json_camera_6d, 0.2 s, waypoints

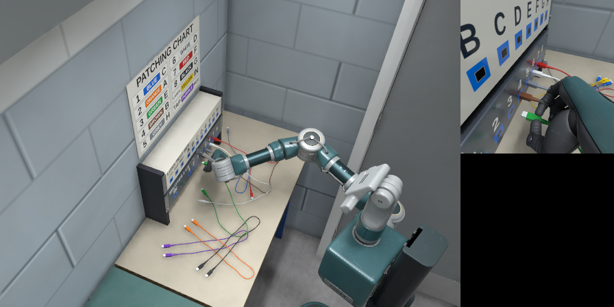R -90 47 1669, -50 37 78, 40 -71 59, 0, tips 18 35 106, 18 56 108, 6 45 63, -10 43 56, -22 42 51. Base. Camera 1345, 4 -69 -72
{"arm": {"position": [-0.090, 0.047, 1.669], "rotation": [-0.773, -0.602, -0.201, 0.397, -0.705, 0.588], "gripper": 0.000, "thumb": [0.018, 0.035, 0.106], "index": [0.018, 0.056, 0.108], "middle": [0.006, 0.045, 0.063], "ring": [-0.010, 0.043, 0.056], "little": [-0.022, 0.042, 0.051]}, "base": [0.000, 0.000, 0.000]}

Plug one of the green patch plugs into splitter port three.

{"arm": {"position": [-0.102, 0.043, 1.674], "rotation": [-0.770, -0.602, -0.212, 0.383, -0.701, 0.602], "gripper": 0.000, "thumb": [0.019, 0.042, 0.103], "index": [0.019, 0.049, 0.104], "middle": [0.006, 0.045, 0.063], "ring": [-0.011, 0.043, 0.056], "little": [-0.021, 0.041, 0.052]}, "base": [0.000, 0.000, 0.000]}
